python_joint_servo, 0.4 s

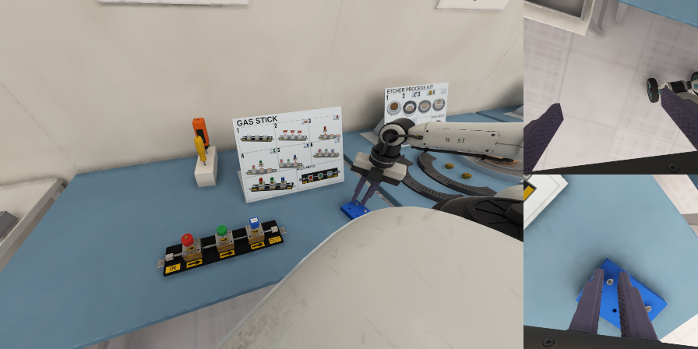R joints 73 118 -92 111 -89 71 -112, 209 -580 900, 0 0 -100, -97 -25 0, 19. L joints 11 129 -2 91 129 -98 0, 329 501 1210, 0 0 -100, 0 -100 0, 128. Torso joints 394. Base. Head -41 41. Camera 133 -56 1371, 56 -50 -66, -66 -75 0
right.servo_j([1.266, 2.051, -1.601, 1.935, -1.546, 1.240, -1.950])
right.gripper.move(0.019)
left.servo_j([0.187, 2.246, -0.036, 1.592, 2.245, -1.716, -0.006])
left.gripper.move(0.128)
torso.move(0.394)
base.move(0.000, 0.000, 0.000)
head.move(-0.721, 0.722)

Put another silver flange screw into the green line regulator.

right.servo_j([1.257, 2.040, -1.630, 1.928, -1.556, 1.203, -1.946])
head.move(-0.720, 0.721)
